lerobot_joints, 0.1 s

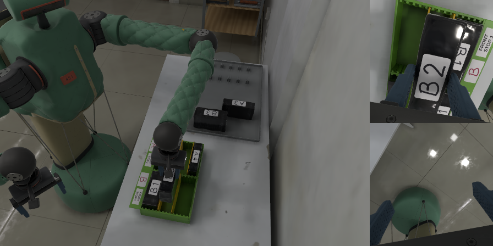R joints 108 92 -91 132 101 -103 60, 485 -500 233, 0 0 -100, -32 -95 0, 110. L joints 97 10 -91 89 97 -89 8, 746 -192 181, 0 0 -100, -94 -33 0, 44. Torso joints 525. Camera 1077 -668 1104, -33 58 -75, 86 50 1
{"right_j1.pos": 107.8, "right_j2.pos": 92.2, "right_j3.pos": -90.8, "right_j4.pos": 131.9, "right_j5.pos": 100.8, "right_j6.pos": -102.9, "right_j7.pos": 59.7, "right_grip.pos": 100, "left_j1.pos": 97.2, "left_j2.pos": 9.7, "left_j3.pos": -91.4, "left_j4.pos": 88.7, "left_j5.pos": 96.9, "left_j6.pos": -89.5, "left_j7.pos": 8.1, "left_grip.pos": 40, "t1.pos": 524.8}

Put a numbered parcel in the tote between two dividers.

{"right_j1.pos": 107.8, "right_j2.pos": 92.2, "right_j3.pos": -90.8, "right_j4.pos": 132.0, "right_j5.pos": 100.8, "right_j6.pos": -102.9, "right_j7.pos": 59.8, "right_grip.pos": 100, "left_j1.pos": 96.4, "left_j2.pos": 9.2, "left_j3.pos": -91.7, "left_j4.pos": 88.4, "left_j5.pos": 96.1, "left_j6.pos": -88.8, "left_j7.pos": 8.3, "left_grip.pos": 31, "t1.pos": 524.9}
